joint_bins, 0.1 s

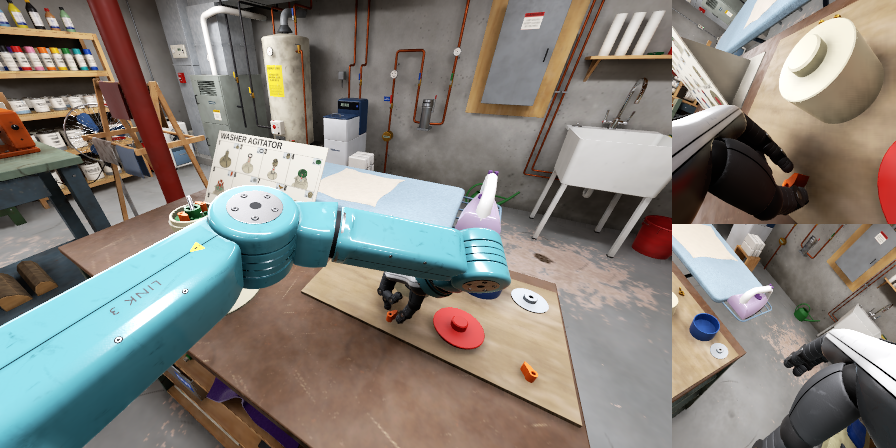R joints 153 65 -75 97 99 -116 35, 397 -368 421, 0 0 -100, 100 0 0, 96, tips 15 -12 123, 21 106 124, 4 106 125. L joints 107 -4 -103 72 71 -106 118, 553 22 30, -13 11 -98, -68 -74 0, 10, tips 15 -29 125, 15 -65 125, 6 -43 74. Torso joints 205. Base. Head 18 32. Camera 198 28 440, 81 26 -53, 31 -95 0

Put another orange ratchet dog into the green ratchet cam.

128 128 128 128 128 128 128 255 128 128 128 128 128 128 128 128 128 128 128 128 128 128 128 128 12 128 126 128 128 130 128 128 128 128 128 128 128 128 128 128
